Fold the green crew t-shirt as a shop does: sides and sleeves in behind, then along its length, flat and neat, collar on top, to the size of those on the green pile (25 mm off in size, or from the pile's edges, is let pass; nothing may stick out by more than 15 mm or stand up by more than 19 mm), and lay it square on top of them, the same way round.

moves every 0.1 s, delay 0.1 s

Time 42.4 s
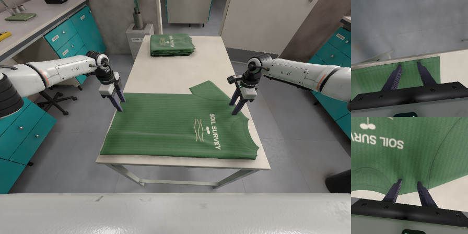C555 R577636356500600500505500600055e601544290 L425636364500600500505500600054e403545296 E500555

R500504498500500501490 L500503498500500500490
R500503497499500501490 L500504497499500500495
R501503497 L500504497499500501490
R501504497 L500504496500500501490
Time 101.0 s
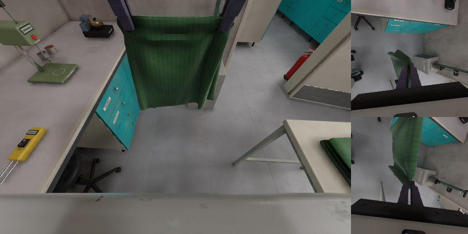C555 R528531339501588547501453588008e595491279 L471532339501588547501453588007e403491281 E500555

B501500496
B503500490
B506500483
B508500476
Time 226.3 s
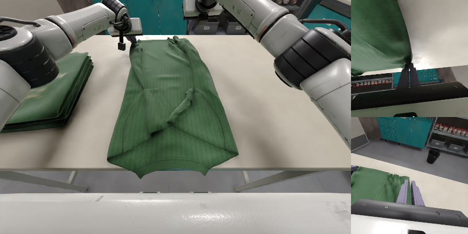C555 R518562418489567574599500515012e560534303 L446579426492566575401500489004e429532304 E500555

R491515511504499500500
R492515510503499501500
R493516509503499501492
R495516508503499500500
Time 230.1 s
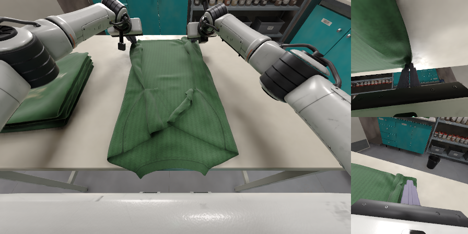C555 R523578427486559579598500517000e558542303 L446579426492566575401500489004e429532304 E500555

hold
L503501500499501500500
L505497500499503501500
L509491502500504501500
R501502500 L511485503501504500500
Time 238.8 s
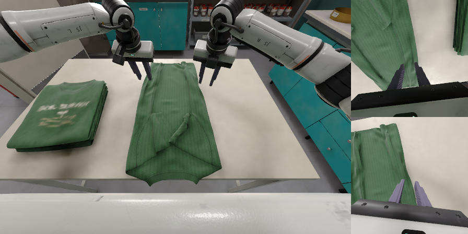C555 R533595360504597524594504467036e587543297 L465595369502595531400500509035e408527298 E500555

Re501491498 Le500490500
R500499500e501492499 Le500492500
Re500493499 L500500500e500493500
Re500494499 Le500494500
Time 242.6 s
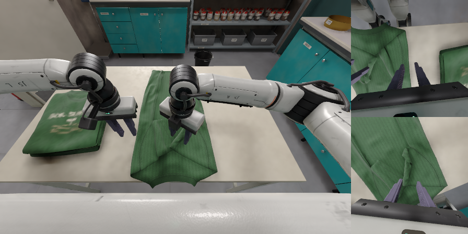C555 R502616303500600500582500443050e576558297 L454608306500600500400500493035e383531282 E500555

R494516495500498500500
R496515497
R497515498500499500500
R498514499
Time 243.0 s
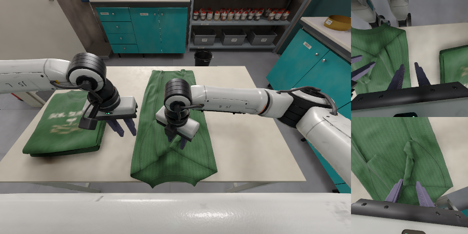C555 R500623301500600500583500445047e574561296 L454608306500600500400500493035e384531282 E500555

R499513499
R500510499
R500506500500500500492
R499503501
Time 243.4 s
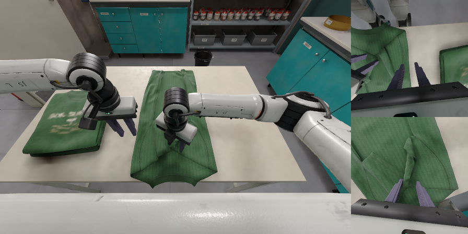C555 R499628301500600500584500445047e574563295 L454608306500600500400500493035e384531282 E500555

R498501501500500500483
R497500502
R496500502500500500478
R496500502
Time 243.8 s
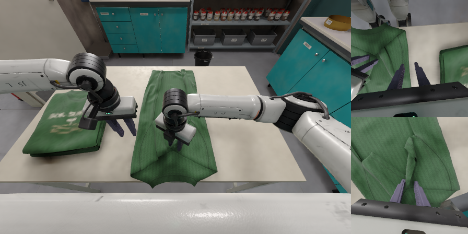C555 R498628302500600499584499445021e573564296 L454608306500600500400500493035e383531282 E500555

R497500502501500500490
R497500503
R496500503500500500494
R496500502500500500494
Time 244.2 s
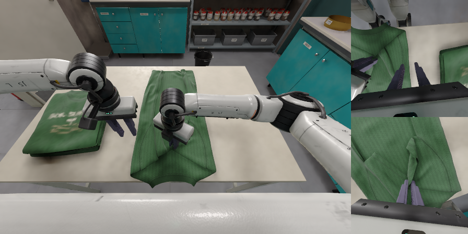C555 R497628303500600500584500445006e571563296 L454608306500600500400500493035e383531282 E500555

R496499502
hold
hold
R500501500500500500490
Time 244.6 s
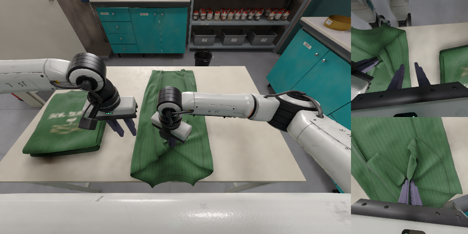C555 R495628303500600500584500445006e570563296 L454608306500600500400500493035e384531282 E500555

hold
R500500500
hold
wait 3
R501497500
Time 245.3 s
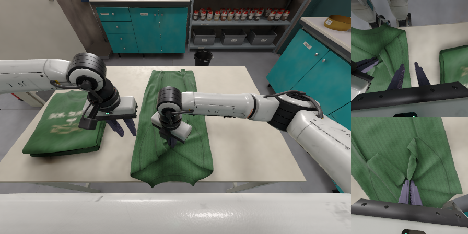C555 R495628303501600500584500445005e570563296 L454608306500600500400500493035e383531282 E500555

R502494500
R502491500
R502490500
R503489500
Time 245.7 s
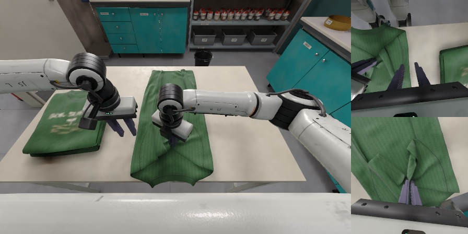C555 R496625303500600500584500445005e571562297 L454608306500600500400500493035e383531282 E500555

R503489500
R502491500
R501493500
R501496500
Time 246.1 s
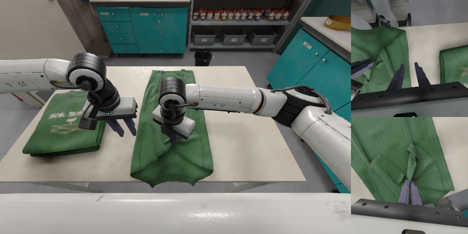C555 R497621303501600500584500445005e572560297 L454608306500600500400500493035e383531282 E500555

hold
hold
hold
R501498501500499502500 L501500500500502500500
R503496501500499503500 L502500500500503500500
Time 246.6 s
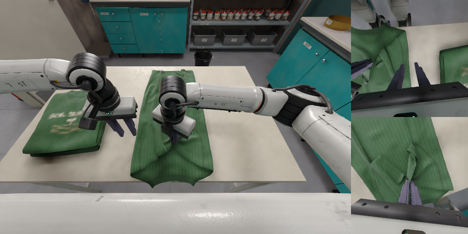C555 R498620304500600500584500446005e573560297 L455608306500600500400500494035e384531282 E500555

R506493502500499504500 L505500500500505500500
R508490502500498506500 L506500500500508500500
R511488503500498508500 L508500500500511500500
R513487503501497509500 L511500500500512500500
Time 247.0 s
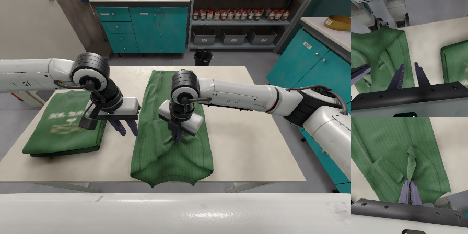C555 R501617304492600500585507447005e578559296 L457608306500600500400500504035e385531284 E500555

R514485504501497510500 L513500500500513500500
R515486504500497510500 L513500500500514500503
R516488504500496510500 L514500501500514500500
R516490504500496511500 L516500501500514500500
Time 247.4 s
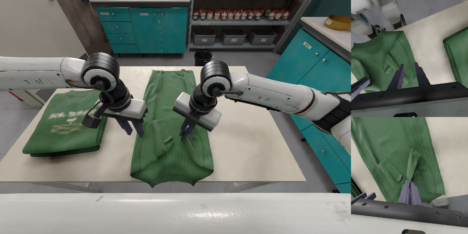C555 R508610306475597501585522453005e597558288 L463608306500600500404500527035e391532288 E500555

R516493505501497511500 L517500500500514500500
R517495505501497511500 L517500500500514500500
R517497504501496511500 L517502500500516500500
R517499505502496511500 L518503500500518500500
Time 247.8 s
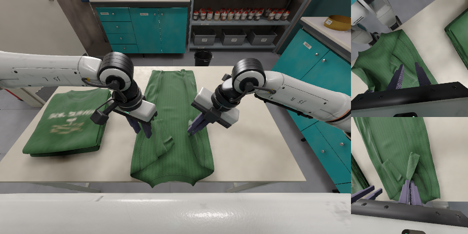C555 R516607308459591501583537458005e611559277 L471609306500600500413500549038e397532293 E500555

R518499505502496511500 L520505501500518500500
R519499505503496511500 L521507501500518500500
R519499505503496511500 L522509501500518500500e520503511
R519499505503496511500 L523510501500517499500e521502510
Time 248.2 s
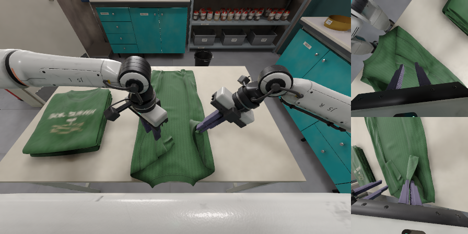C555 R524607310444583501578552465005e621558264 L480612307499600500430500571038e407534298 E500555

R519499505502497510500 L523511501500517499500
R518499505502497510500 L522511500501516500500
R515499504502497509500 L519510500501513500500
R512500503502497507500 L515508500500511500500
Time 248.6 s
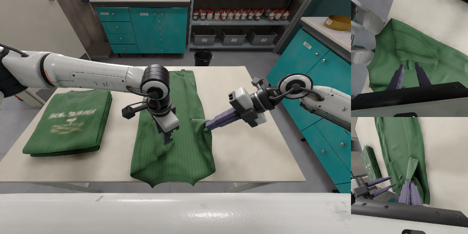C555 R531606312434575501571563470005e626557256 L489616306499600500447500585038e414535301 E500555

R509500503502498504500 L511506501500508499500
R506500502501499503500 L508504500500505499500
L504502500
R501500500 L501501500
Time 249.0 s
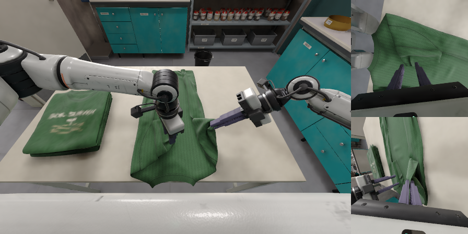C555 R535606313429570501568569473005e628556252 L493619307500600500456500590038e420537302 E500555

L500500500500500500500
hold
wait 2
L499502502
L499505503500499500497
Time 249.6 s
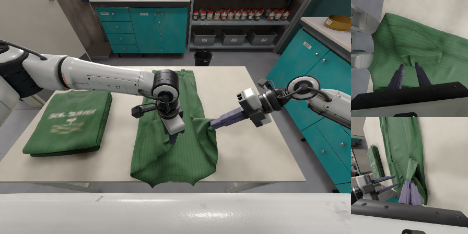C555 R535606313429571501568568473005e628556252 L493619307500600500456500590038e420537302 E500555

L499508504500498500500
L499509505500497500500
L500510505500497500500
L500511503501497500500
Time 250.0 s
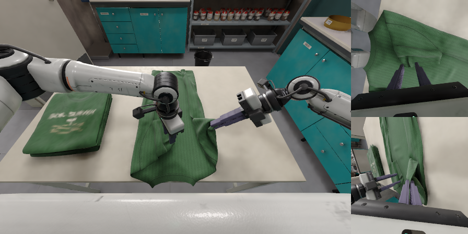C555 R535606313429571501568568473005e628556252 L493623309500600500453500588035e420539302 E500555

L500511502501498500497
L500511501
L500509501
L500506500
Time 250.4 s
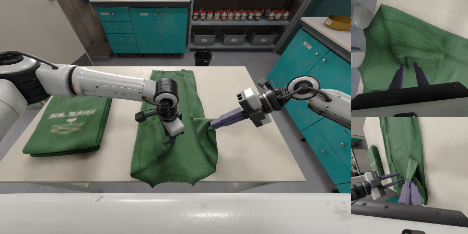C555 R535606313429571501568568473005e628556252 L493628310500600500451500587032e421542302 E500555

L500503500
hold
hold
L500500500500500500492
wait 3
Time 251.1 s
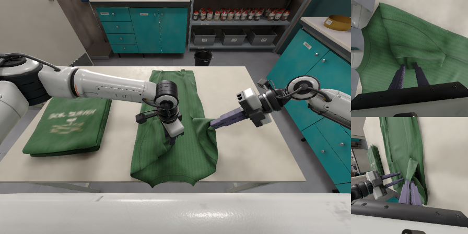C555 R535606313429571501568568473005e628556252 L493628310500600500451500587032e421542302 E500555

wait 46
L500500500500500500490
L500500500500500500490
L500500500500500500490
hold
hold
